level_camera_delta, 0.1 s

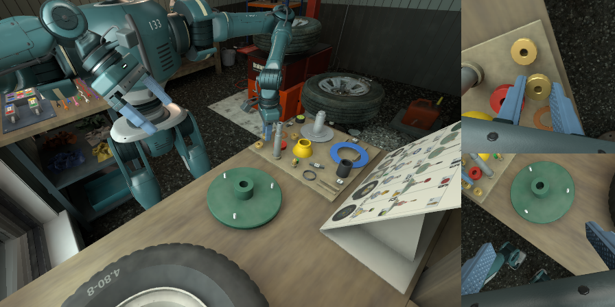R -173 235 418, 54 84 -2, -5 1 -100, 110. L 106 479 647, 0 100 0, -12 0 99, 29. Base. Camera 526, -4 66 75, 100 6 0

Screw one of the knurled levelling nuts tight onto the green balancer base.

R500500500 L500460498500500500496 B500500500
